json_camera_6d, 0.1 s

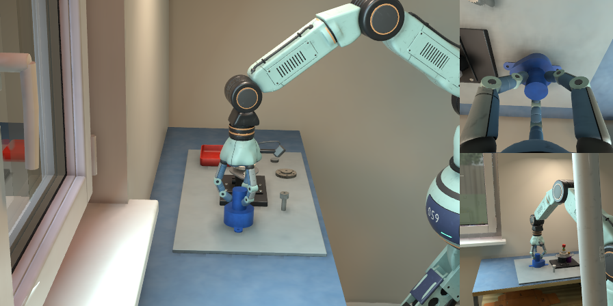R 22 103 1799, -3 94 34, -45 30 -84, 30, tips 0 -23 146, 20 12 146, -20 11 145. Base. Camera 781, 3 -94 -34
{"arm": {"position": [0.022, 0.103, 1.799], "rotation": [0.891, 0.180, -0.417, -0.454, 0.295, -0.841], "gripper": 0.030, "thumb": [0.000, -0.023, 0.146], "index": [0.020, 0.012, 0.146], "middle": [-0.020, 0.011, 0.145]}, "base": [0.000, 0.000, 0.000]}

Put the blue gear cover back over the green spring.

{"arm": {"position": [0.022, 0.102, 1.799], "rotation": [0.891, 0.180, -0.417, -0.453, 0.295, -0.841], "gripper": 0.015, "thumb": [0.000, -0.013, 0.141], "index": [0.006, 0.004, 0.139], "middle": [-0.007, 0.004, 0.139]}, "base": [0.000, 0.000, 0.000]}
